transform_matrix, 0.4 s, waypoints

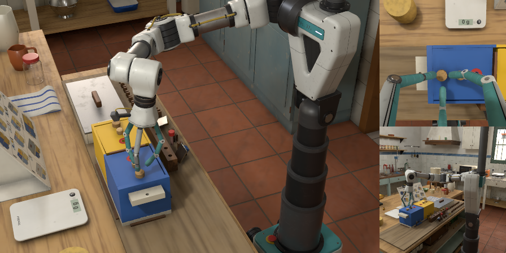R 617 -43 201, 14 -1 -99, -62 -78 -8, 30, tips 0 -22 200, 18 10 199, -19 11 199. Base. Camera 1084 1137 1212, -39 -72 -57, -87 48 -2
matrix: 0.772 -0.621 0.139 0.617 -0.625 -0.780 -0.014 -0.043 0.117 -0.076 -0.990 0.201; gripper: 0.030; thumb: 0.000 -0.022 0.200; index: 0.018 0.010 0.199; middle: -0.019 0.011 0.199
base: 0.000 0.000 0.000

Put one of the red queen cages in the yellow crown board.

matrix: 0.653 -0.752 0.091 0.538 -0.755 -0.656 -0.010 -0.188 0.068 -0.062 -0.996 0.206; gripper: 0.032; index: 0.019 0.011 0.199; middle: -0.020 0.011 0.199
